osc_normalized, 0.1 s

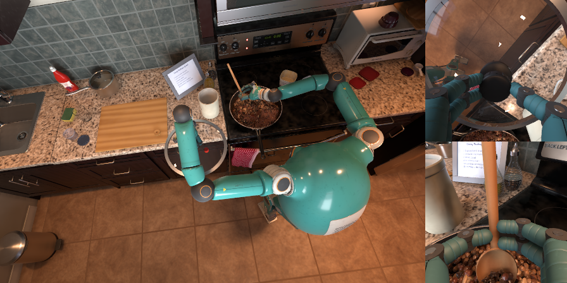R 647 115 103, 75 48 -45, 54 -84 0, 5, tips 0 -13 129, 12 9 131, -12 9 130. L 377 499 244, 0 -1 -100, 93 37 -1, 33, tips 0 26 145, 12 -24 146, -12 -24 146. Base. Camera -85 507 1124, 43 -9 -90, -37 -93 -8

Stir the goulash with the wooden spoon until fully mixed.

[-0.122, -0.104, 0.023, 0.007, -0.011, -0.025, 1.00, 0.000, 0.000, 0.000, 0.000, 0.000, 0.000, 0.000, 0.000, 0.000, 0.000, 0.000, 0.000, 0.000, 0.000, 0.000, 0.72, 0.000, 0.000, 0.000, 0.000, 0.000, 0.000, 0.000, 0.000, 0.000, 0.000, 0.000, 0.000]
